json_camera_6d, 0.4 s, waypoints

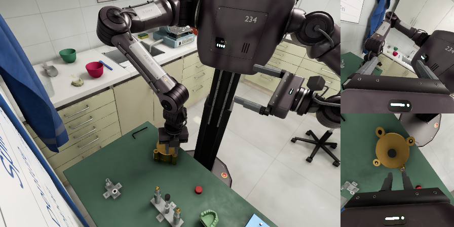R 6 154 799, -5 74 67, 99 -5 13, 26. L 221 -84 546, -78 -39 49, 56 -79 26, 110. Camera 1631, 4 -74 -67
{"right": {"position": [0.006, 0.154, 0.799], "rotation": [-0.124, -0.666, 0.735, 0.991, -0.046, 0.125], "gripper": 0.026}, "left": {"position": [0.221, -0.084, 0.546], "rotation": [-0.282, -0.477, -0.832, 0.557, -0.788, 0.262], "gripper": 0.110}}

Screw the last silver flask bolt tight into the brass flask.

{"right": {"position": [-0.127, 0.185, 0.746], "rotation": [-0.568, -0.567, 0.596, 0.822, -0.353, 0.447], "gripper": 0.026}, "left": {"position": [0.220, -0.085, 0.547], "rotation": [-0.283, -0.478, -0.832, 0.557, -0.788, 0.263], "gripper": 0.110}}
